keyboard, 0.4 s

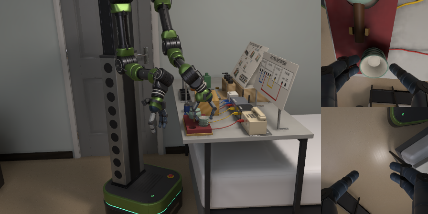R -35 544 1360, 0 100 0, 50 0 87, 59, tips 0 -39 145, 12 37 146, -12 37 147. L 208 574 1563, 0 100 -9, 100 0 0, 57, tips 0 38 145, 12 -36 146, -12 -37 147. Base. Camera 654, -1 31 95, 100 4 0

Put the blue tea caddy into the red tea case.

L> a3 r36 w17 q4 x7 thumb 0 -5 0 index 0 5 0 middle 0 5 0
